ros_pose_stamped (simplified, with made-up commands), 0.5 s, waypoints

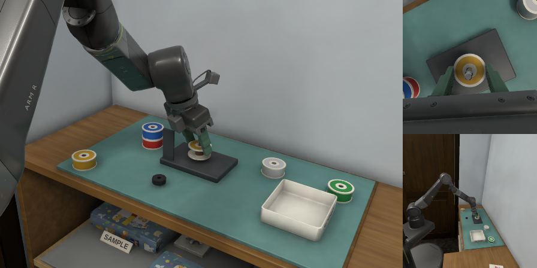R 483 -517 843, 10 -37 -92, -97 -26 0, 52. Base. Camera -321 -124 1311, 80 -40 -44, -42 -91 5
pose: {position: {x: 0.4828, y: -0.5166, z: 0.8434}, orientation: {x: 0.778, y: -0.597, z: 0.156, w: 0.121}}
gripper: {position: 0.0516}
base: {forward: 0.0000, left: 0.0000, turn_left: 0.000}

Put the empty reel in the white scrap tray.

pose: {position: {x: 0.4786, y: -0.5184, z: 0.9414}, orientation: {x: 0.777, y: -0.599, z: 0.155, w: 0.121}}
gripper: {position: 0.0501}
base: {forward: -0.0001, left: 0.0001, turn_left: 0.000}
